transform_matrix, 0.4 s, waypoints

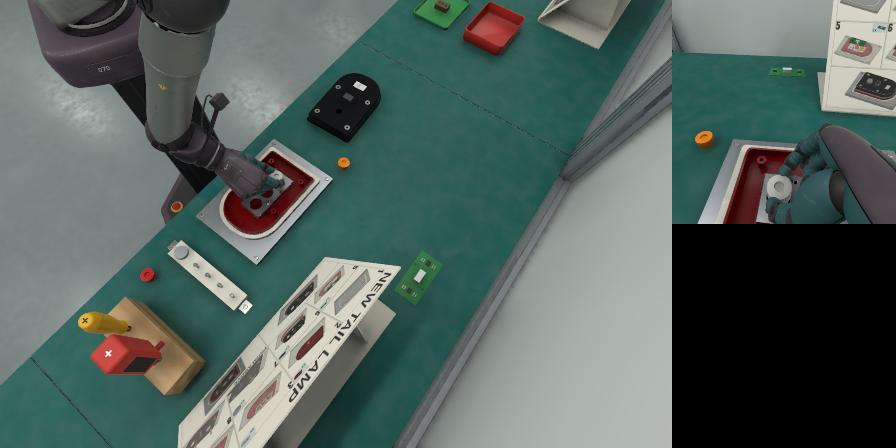R 344 167 52, -12 56 -82, 98 20 0, 13, tips 15 28 124, 15 66 125, 7 45 62, -10 42 56, -22 42 51. Base. Camera 773 98 753, -34 18 -92, 47 88 0
matrix: -0.169 0.979 -0.115 0.344 0.801 0.205 0.563 0.167 0.574 0.003 -0.819 0.052; gripper: 0.013; thumb: 0.015 0.028 0.124; index: 0.015 0.066 0.125; middle: 0.007 0.045 0.062; ring: -0.010 0.042 0.056; little: -0.022 0.042 0.051
base: 0.000 0.000 0.000

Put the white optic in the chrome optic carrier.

matrix: -0.170 0.979 -0.113 0.343 0.795 0.205 0.572 0.167 0.583 0.007 -0.813 0.039; gripper: 0.000; thumb: 0.016 0.036 0.122; index: 0.016 0.059 0.123; little: -0.021 0.041 0.051
